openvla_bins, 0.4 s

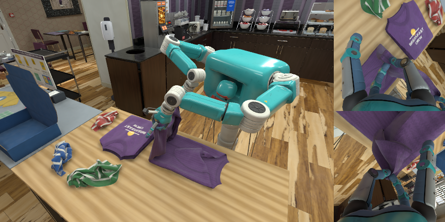R 60 -38 1000, -39 63 67, -79 -61 11, 0, tips 0 -5 121, 85 0 118, 0 8 120, -76 0 121. L -50 74 837, -39 62 68, -79 -61 11, 2, tips 0 8 123, 76 0 122, 0 -8 122, -85 0 117. Base. Camera 1590, -2 -83 -55

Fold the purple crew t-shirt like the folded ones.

126 123 135 128 133 131 0 128 128 128 128 128 128 128 128 128 128 128 128 121 123 137 128 133 131 0 128 128 128 128 128 128 128 128 128 128 128 128 128 127 132
